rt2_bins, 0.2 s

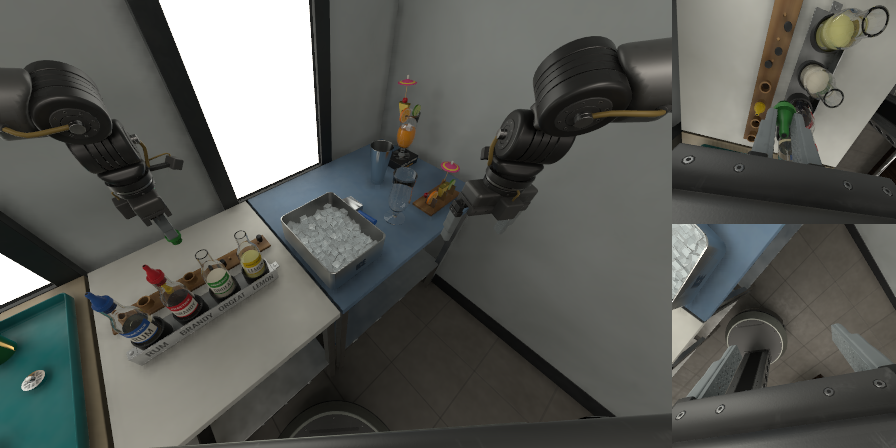R 450 -310 281, 0 0 -100, 9 -100 0, 110. L 513 355 250, 0 0 -100, -75 -66 0, 18. Base. Camera 130 -4 667, 68 -4 -74, -5 -100 0

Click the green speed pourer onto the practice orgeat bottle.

0 128 128 128 128 128 128 0 114 100 131 128 128 128 255 128 128 128
